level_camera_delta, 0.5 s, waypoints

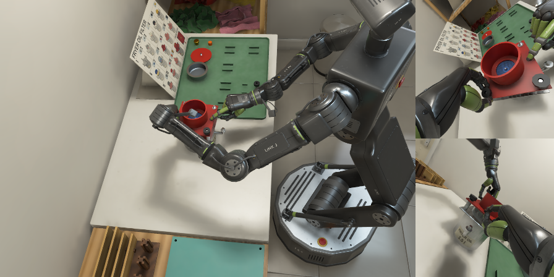R -47 1212 932, -57 81 -11, -80 -58 -14, 0, tips 33 78 94, 29 110 122, 6 40 64, -10 38 58, -22 38 55. L -234 1164 877, 1 100 0, 7 0 -100, 24, tips 17 -29 124, 24 -67 125, 6 -68 125, -10 -40 59, -21 -40 54. Base. Camera 2087, -8 82 57, 100 9 0

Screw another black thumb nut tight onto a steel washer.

R501504500501500498500t501500500i500492502m500499500r500500501l500500500 L503501500498387500501t498499501i500499500m501498500r500500507l500501505 B500500500
